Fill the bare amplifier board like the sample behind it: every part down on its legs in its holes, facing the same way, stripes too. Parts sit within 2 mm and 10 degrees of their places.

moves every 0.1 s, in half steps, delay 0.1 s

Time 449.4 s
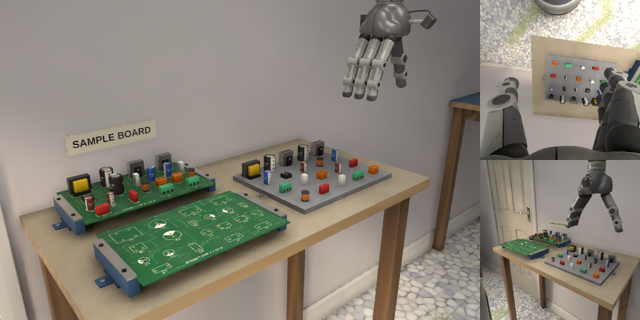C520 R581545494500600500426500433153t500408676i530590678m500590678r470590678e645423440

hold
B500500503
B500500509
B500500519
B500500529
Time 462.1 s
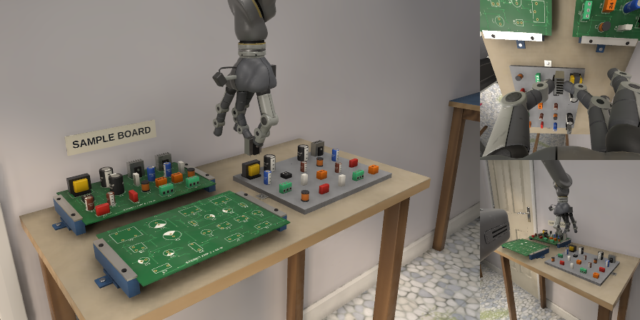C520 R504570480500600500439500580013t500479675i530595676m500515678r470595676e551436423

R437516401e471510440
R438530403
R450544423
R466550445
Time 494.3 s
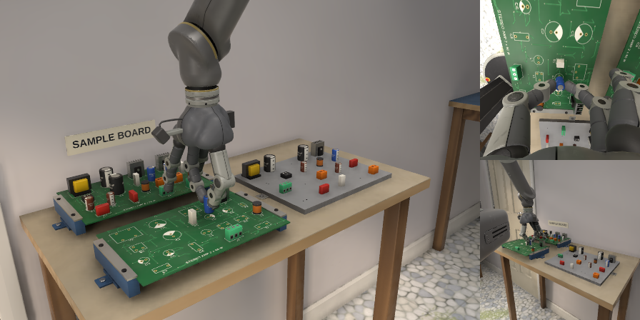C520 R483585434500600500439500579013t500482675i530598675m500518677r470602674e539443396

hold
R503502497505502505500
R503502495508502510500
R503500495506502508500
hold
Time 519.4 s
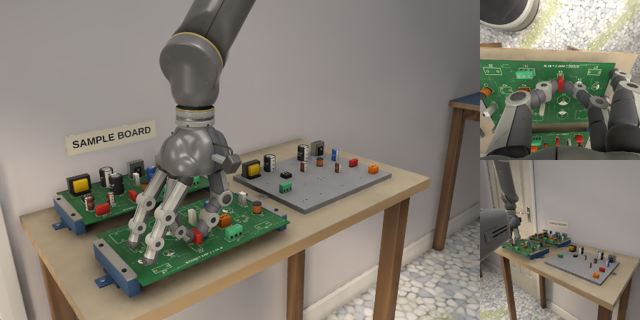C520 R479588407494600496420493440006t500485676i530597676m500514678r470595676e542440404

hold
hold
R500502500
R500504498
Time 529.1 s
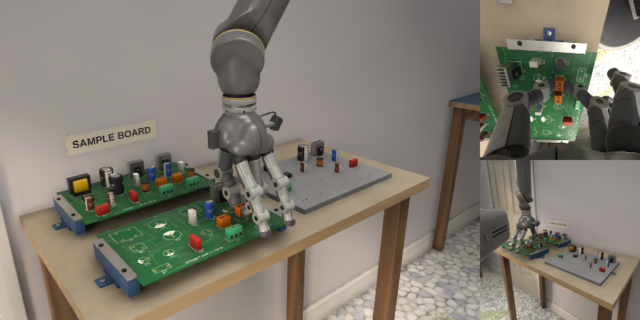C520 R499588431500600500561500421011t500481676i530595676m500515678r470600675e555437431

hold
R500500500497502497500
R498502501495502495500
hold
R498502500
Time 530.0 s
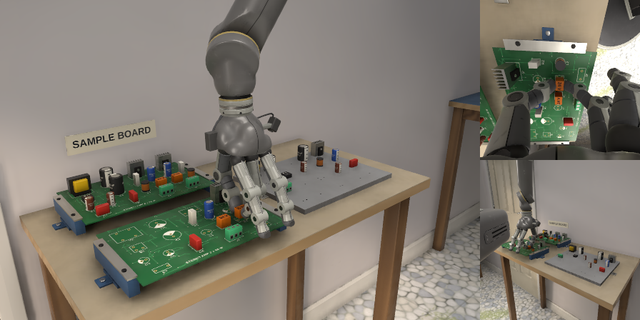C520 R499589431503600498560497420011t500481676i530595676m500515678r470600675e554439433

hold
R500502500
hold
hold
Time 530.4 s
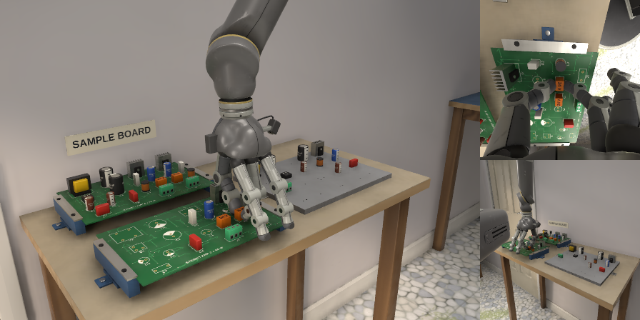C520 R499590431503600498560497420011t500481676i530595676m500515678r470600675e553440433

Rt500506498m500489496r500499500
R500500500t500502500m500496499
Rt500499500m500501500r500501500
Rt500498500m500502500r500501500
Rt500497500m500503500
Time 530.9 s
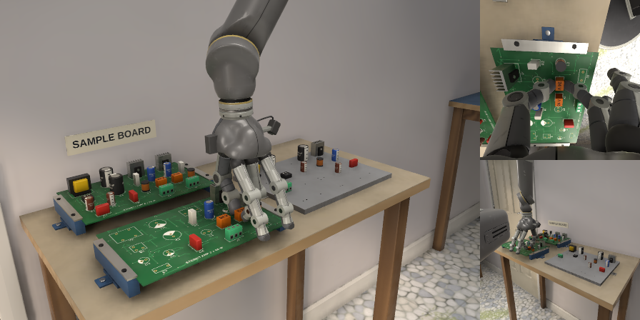C520 R498590431503600498560497420014t500480676i530595676m500517679r470600674e553440433

Rt500496500m500504500
Rt500492500i500514492m500509500r500512493
Rt500494500i500517491r500514491
Rt500496500i500517490m500505499r500513492
Ri500515490r500513489
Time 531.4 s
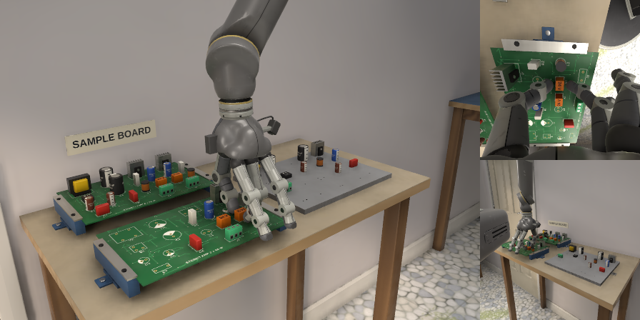C520 R498590431503600498560497420027t500474676i530605671m500524679r470609669e553440433

Ri500513490r500513489
R502488500i500511492
R503472505500502500500r500508493
R513452524500510500500i500503497r500507494
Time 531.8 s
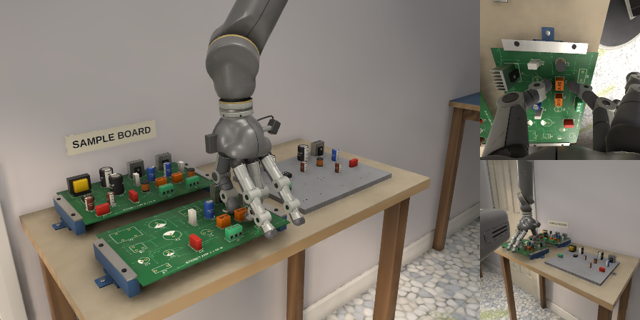C520 R499589431503600498560497420030t500472676i530621660m500526678r470617663e554439433

R528442548500520500500i500501499
R543456578500530500500r500503497
R555480599500538500500r500504496
R558496610500544500500r500504496
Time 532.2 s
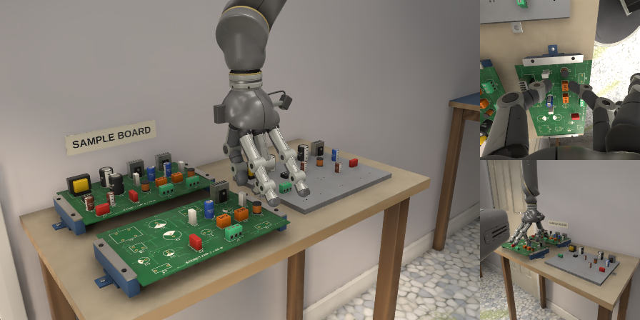C520 R504579441502600498548497412030t500472676i530624657m500526678r470622660e564432435

R560500611500544500500r500505496
R561500609502544500500
R561500609502544500500r500504496
R560500611502544500500r500501498
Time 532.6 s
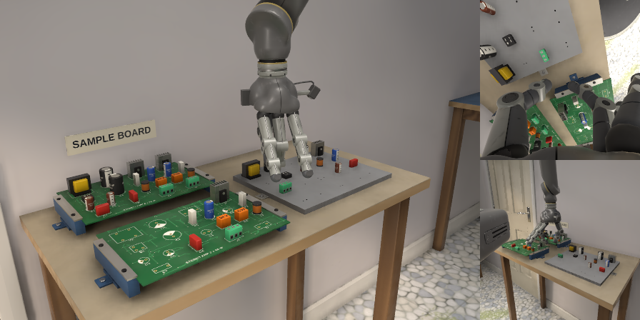C520 R518578466501600498516498401030t500472676i530625657m500526678r470623658e573431443

R560502611502544500500r500501499
R561510609502542499500
R558524604502542499500
R549540590502536499500
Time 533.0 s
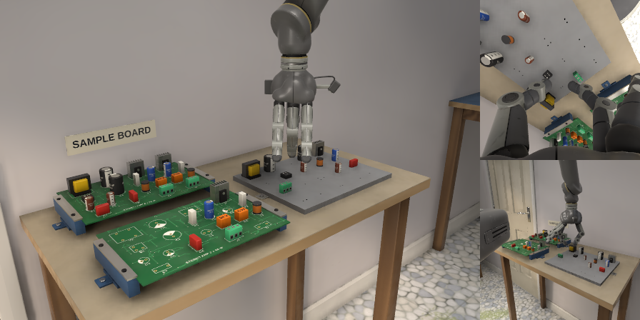C520 R531579490500600498482498402030t500472676i530625657m500526678r470625656e580433452

R538550566502526500500e494540536
R518542535504514501500e489528520
R506524510
R500508500
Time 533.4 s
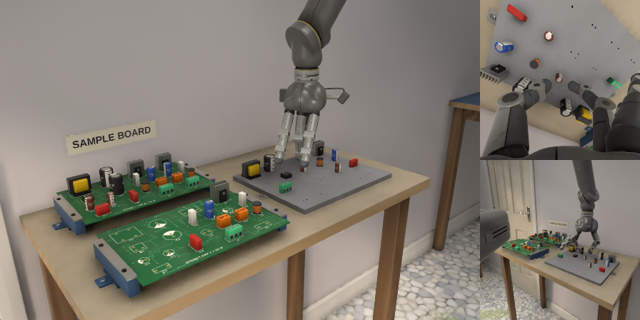C520 R540588506500600499462499408030t500472676i530625657m500526678r470625657e580441460

hold
hold
hold
hold
hold
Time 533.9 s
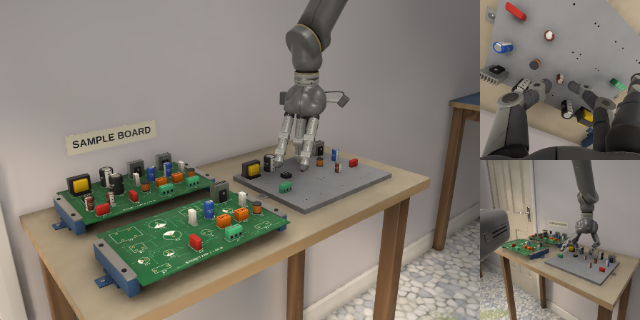C520 R540589506500600500462500408030t500472676i530625657m500526678r470625657e579442460

R500500498
hold
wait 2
R498516500t500506500m500496500
R498528500
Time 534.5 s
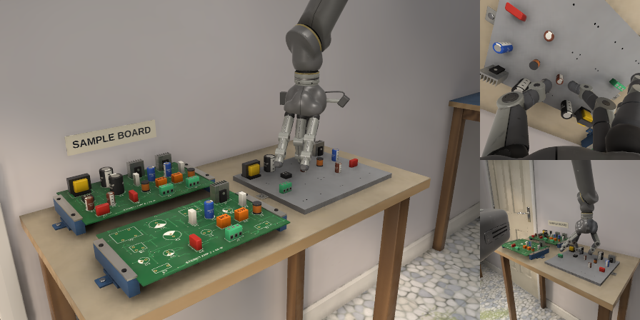C520 R540589506500600500462500408030t500472676i530625657m500526678r470625657e579442460

R500526500m500496500
R500514500t500506500m500496500
R500504500t500505500m500496500
R500500500t500505500m500496500
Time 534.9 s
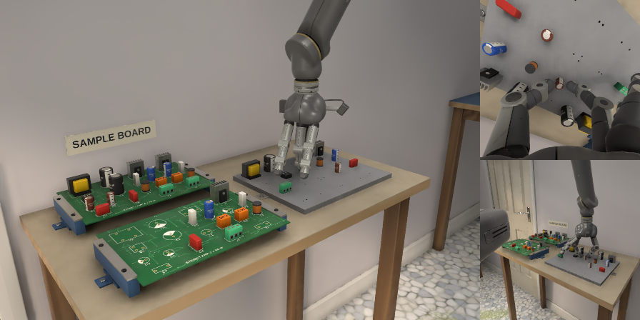C520 R540594505500600500462500408020t500478676i530625657m500521678r470625657e578445462

Rt500505500m500495500
R500500500t500503500
Rt500503499i500499501m500497499r500499501
Rt500505497i500495504m500492496r500495505
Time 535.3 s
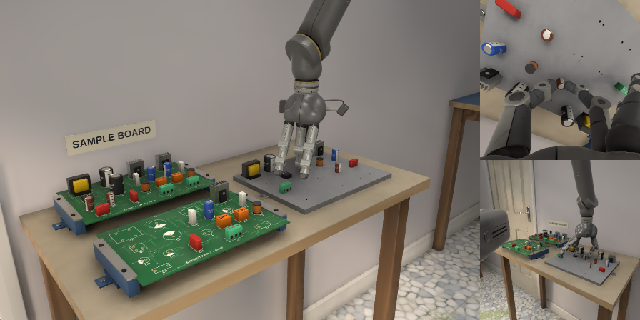C520 R540594506500600500462500408013t500482677i530625657m500518679r470625657e578445462

R500498500t500509496i500493506m500487494r500493506
R500488500i500493506r500493506
R497472495i500492506r500492506
R485444478i500492506m500488496r500492506
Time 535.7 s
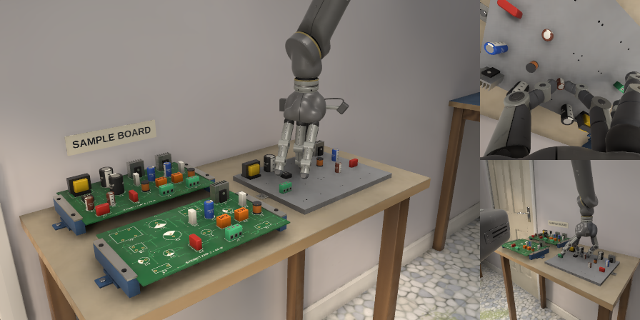C520 R540593505500600500462500408011t500483676i530618663m500517677r470618662e578444461

R470422454i500492506r500492506
R451422429i500492505r500492505
R437438407i500492505r500492505
R431466400i500492505r500493504
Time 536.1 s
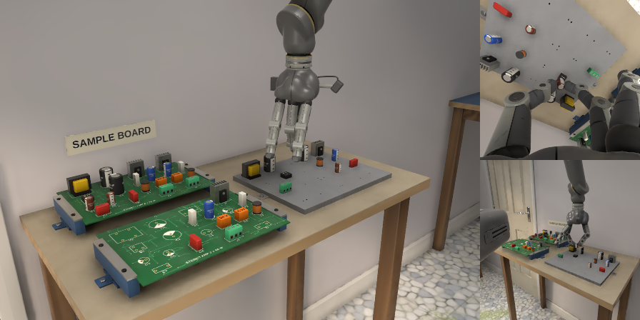C520 R531577493499600501462501408011t500483676i530608670m500517677r470608669e579434451

R429488399i500492504r500492504
R429498399498500500500
R430500397i500496502r500494503
R430500397i500495502r500494503
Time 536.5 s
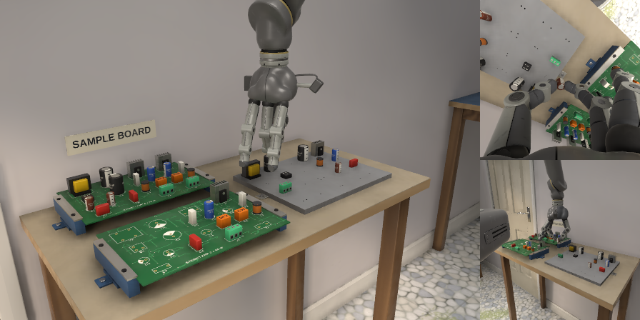C520 R515574471500600500462500408011t500483676i530599674m500517677r470600674e571429439

R429500399
R429500399
R429500399
R430500397
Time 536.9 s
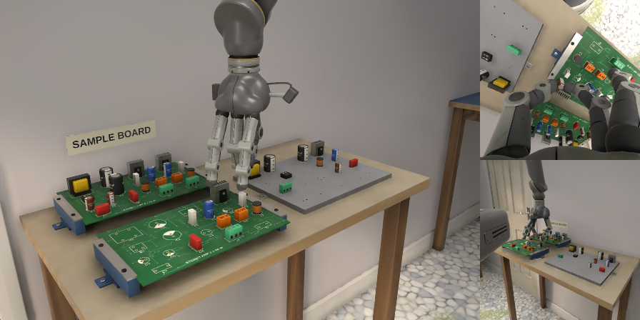C520 R499574448500600500462500408011t500483676i530595676m500517677r470595676e562430429

R430500397
R429500399e457516447
R429502399
R432514398
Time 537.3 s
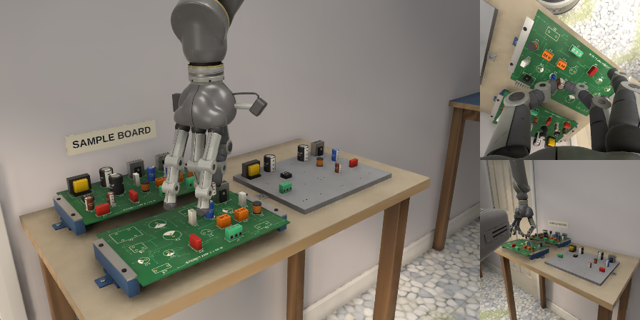C520 R484574425500600500462500408011t500483676i530595676m500517677r470595676e552433417

R433526402
R443542421
R458552441
R479542468
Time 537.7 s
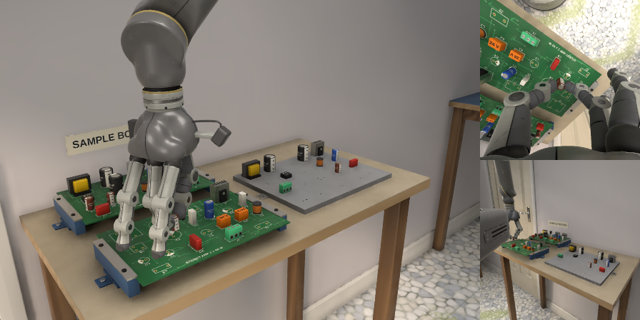C520 R470582405501600500462501408011t500483676i530595676m500517677r470595676e541442407

R494524490
hold
R501502502
hold
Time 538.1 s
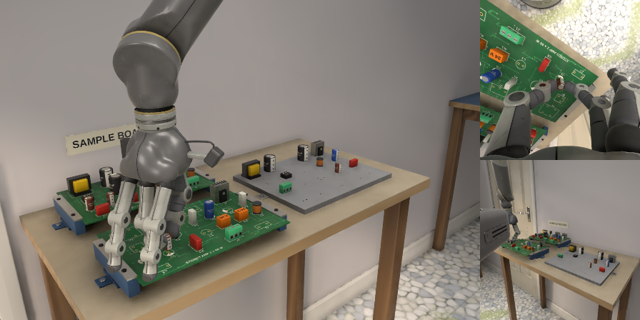C520 R468586402500600500462500408011t500483676i530595676m500517677r470595676e537447405

R500500500
hold
R503500505493502503500
R504502507489504504500
R503500507491504504500
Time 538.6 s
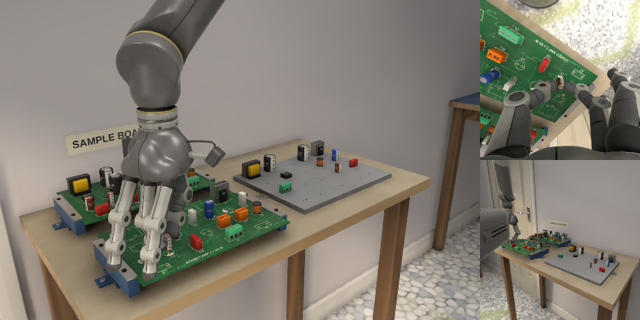C520 R468586403499600497461497408011t500483676i530595676m500517677r470595676e538446407

hold
hold
hold
hold
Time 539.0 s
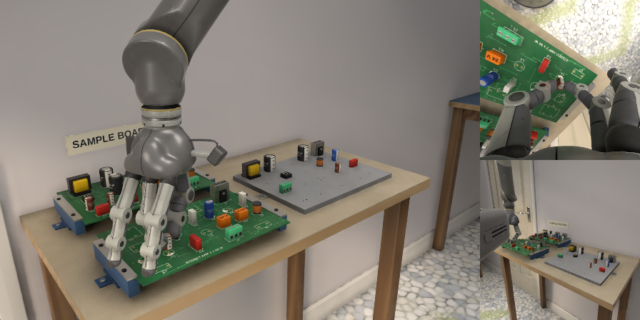C520 R468586403497600494460494409011t500483676i530595676m500517677r470595676e539446410

hold
R502500500
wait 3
R500502500
hold
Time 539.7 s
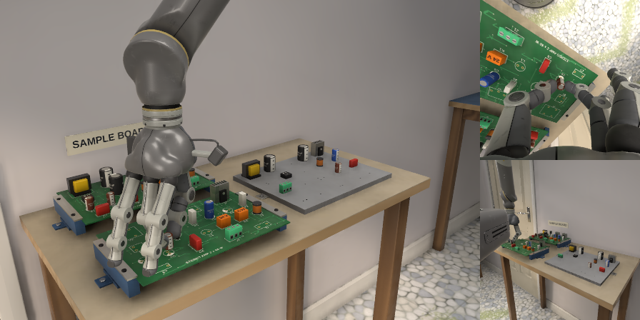C520 R469586403497600494460494409011t500483676i530595676m500517677r470595676e539446410

R500504500
R500506500
R500508500
R500508500
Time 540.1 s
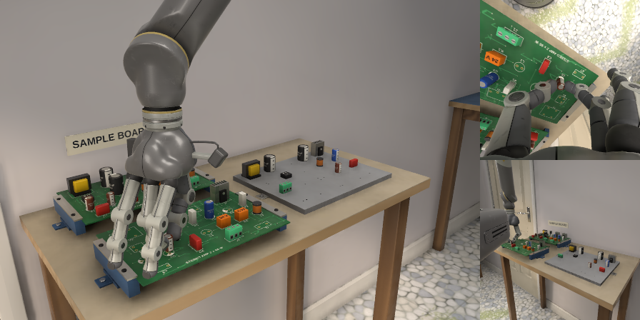C520 R469587403497600494460494409011t500483676i530595676m500517677r470595676e538446410

R500506500
hold
hold
hold
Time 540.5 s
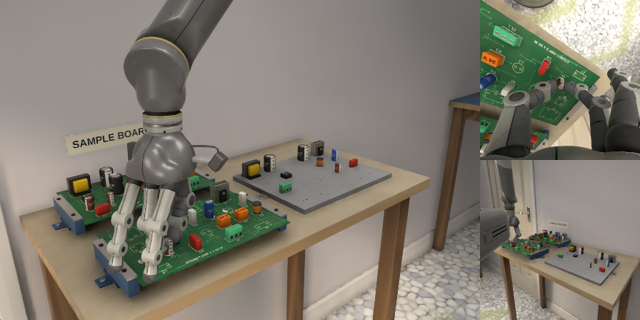C520 R469589403497600494460494409012t500483676i530595676m500518678r470595676e538447410

Rt500504499m500494498
R500502502t500501500m500499500
Rt500498500m500501500
Rt500497500m500503500
Rt500496500m500504500
hold
Rt500496500i500508496m500501500r500508496
Ri500517491r500517491
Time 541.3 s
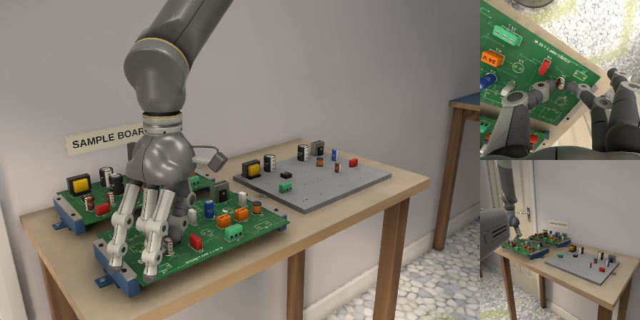C520 R468589403497600494460494409019t500479676i530595676m500522678r470595676e537448410

R500498500t500497500i500517491r500523486
R500492500i500516490r500519487
R502484499i500514489
R502470500i500511491r500508493
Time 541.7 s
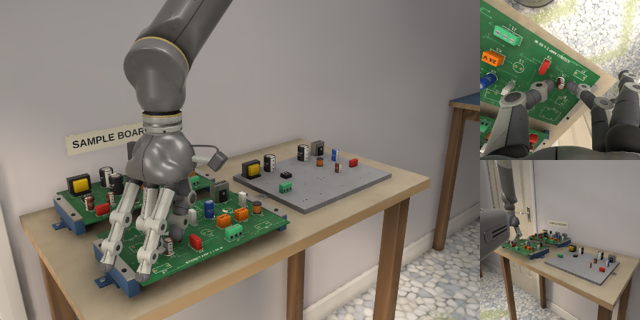C520 R468588403497600494460494409022t500476676i530612667m500522678r470616664e538447410

R500458500i500508493m500501500
R500456500r500504497
R500460500
R500476500i500501499r500501499
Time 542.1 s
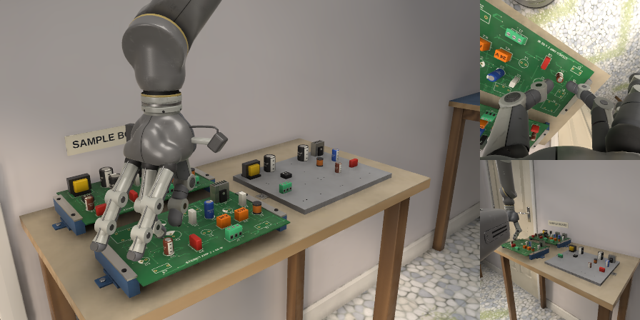C520 R469580403497600494460494409023t500476676i530623658m500522678r470624658e541442410

hold
hold
hold
hold
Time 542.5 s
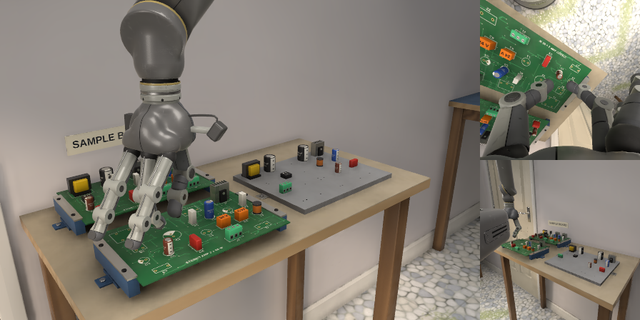C520 R469577403497600494460494409024t500476676i530624657m500523678r470624657e543441410

Rt500496501m500503501
Rt500480506m500519505
Rt500461507m500543506
Rt500443501m500559500
Rt500449496m500546496
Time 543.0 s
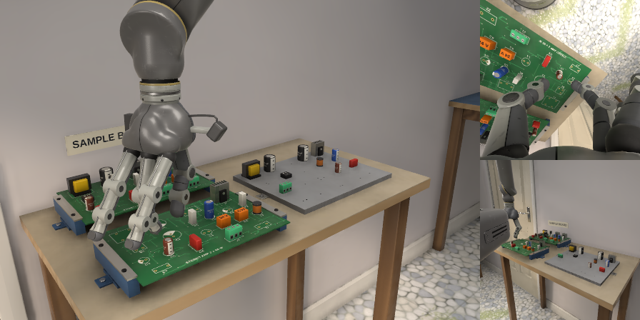C520 R469577403497600494460494409056t500461681i530624657m500540683r470624657e543441410

Rt500466494m500531493
Rt500483495m500514496
Rt500489496
hold
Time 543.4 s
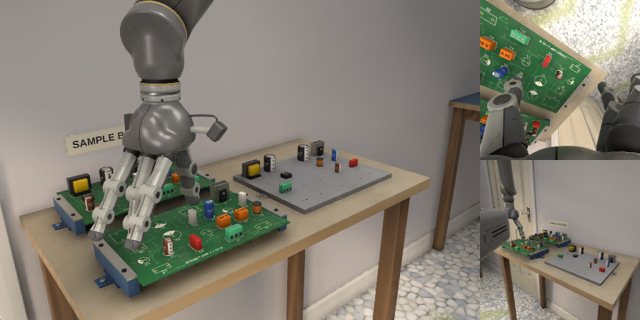C520 R469577403497600494460494409152t500413678i530624657m500588679r470624657e543441410

R501500502t500504498m500491500
R504500507t500511499m500488500
R513500522500504500500m500489500
R524500538500506500500t500510499m500490499
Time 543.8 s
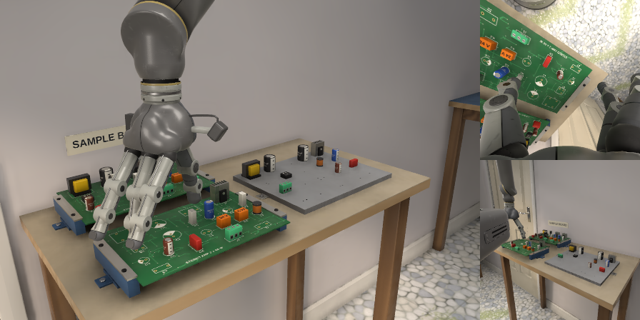C520 R469577404497600494460494409145t500414677i530624657m500583679r470624657e543440410

R532498549500508500500t500508500m500489500
R534498555500508498500t500508500m500489500
R536500556500508498500t500507500m500489500
R534500555500508500500t500507500m500489500
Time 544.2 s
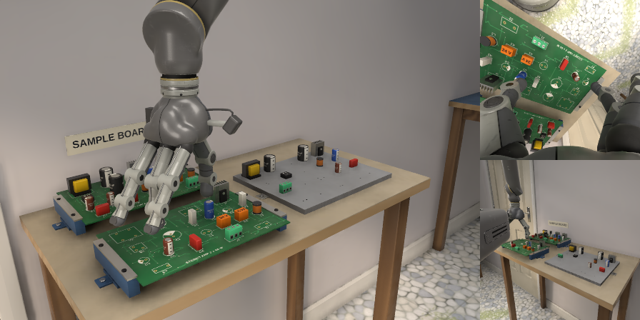C520 R476577414498600495455494411122t500425676i530624657m500570678r470624657e546438415

R536500556500510500500t500507500m500489500
R536500556500510498500t500507500m500488500
R534500557502508499500t500508500m500488500
R536500558502508500500t500509500m500488498
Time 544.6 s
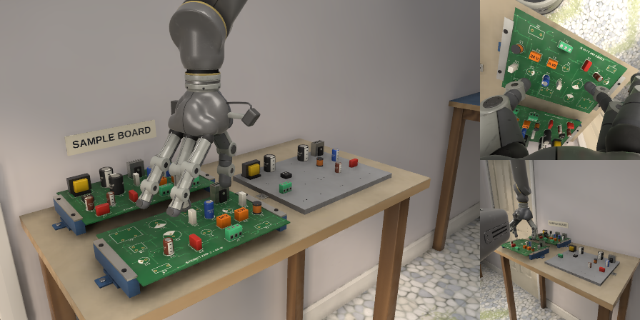C520 R483577427497600495448494415102t500432676i530624657m500557678r470624657e551435420

R538500558500508500500t500509500m500488492
R536500556500508500500t500509500m500488487
R534500555500510498500t500509499m500488484
R536500556500510498500t500509500m500489489
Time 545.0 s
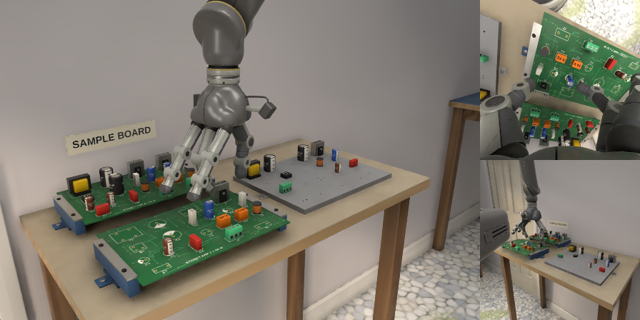C520 R491577439497600496443494418077t500441676i530624657m500541671r470624657e556433426

R536500556500508500500t500510497m500491494
R536498558500508500500t500512490m500497498
R534500557502510499500t500512486m500497499
R534500555502510499500t500512485
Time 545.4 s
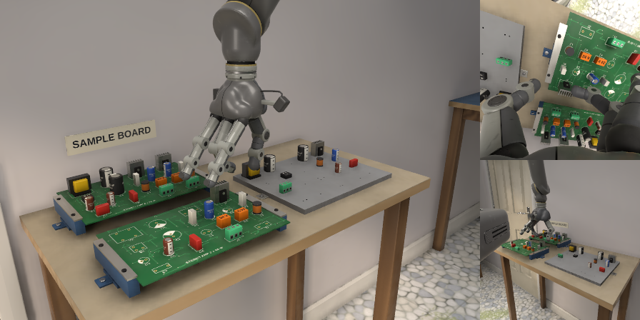C520 R499577452497600496438495422054t500453673i530624657m500529660r470624657e561432432

R537500554500508500500t500511489e517498516
R538500556500508500500t500509494m500499500e516500518
R536500558500508500500t500498504i500499501m500497499r500499501
R534500557500508500500t500494505i500501500m500500501r500501500
